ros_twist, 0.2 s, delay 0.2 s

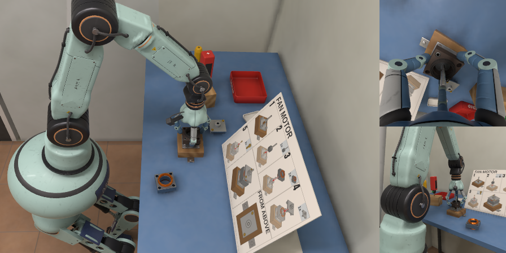R 327 118 70, 0 0 -100, -17 98 0, 61, tips 0 -35 146, 35 19 146, -35 19 146. Base. Camera 356 -683 998, -3 67 -74, 99 12 7

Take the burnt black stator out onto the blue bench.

twist: {linear: {x: 0.000, y: 0.002, z: 0.147}, angular: {x: 0.00, y: 0.00, z: 0.00}}
gripper: {position: 0.046}
thumb: {thumb_x: 0.000, thumb_y: 0.000, thumb_z: 0.000}
index: {index_x: 0.000, index_y: 0.000, index_z: 0.000}
middle: {middle_x: 0.000, middle_y: 0.000, middle_z: 0.000}
cmd_vel: {linear: {x: 0.000, y: 0.000}, angular: {z: 0.00}}
